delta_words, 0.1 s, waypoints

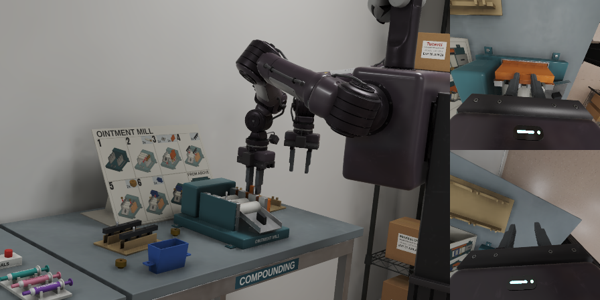R 277 398 2066, 0 100 0, 97 0 -24, 40. L 119 430 1859, 1 100 1, 71 0 -70, 23. Base. Camera 549, 1 17 99, 100 -8 0

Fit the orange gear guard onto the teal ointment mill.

R away 1 tipaway 0 L down 1 tipaway 0 open 12 B500500500
